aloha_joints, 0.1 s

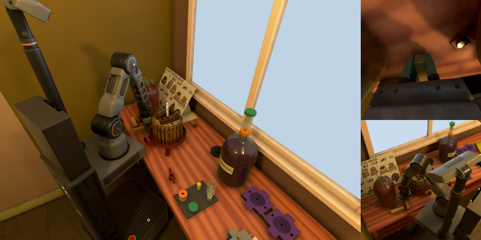R joints -15 33 131 1 16 45, 376 83 23, 0 0 -100, -52 -85 0, 23. Torso joints 477. Base. Camera -303 -705 874, 64 47 -61, 60 -80 2
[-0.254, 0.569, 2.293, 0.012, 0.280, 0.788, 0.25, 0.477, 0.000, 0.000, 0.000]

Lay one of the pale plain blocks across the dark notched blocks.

[-0.247, 0.491, 2.314, 0.010, 0.338, 0.805, 0.00, 0.477, 0.000, 0.000, -0.001]
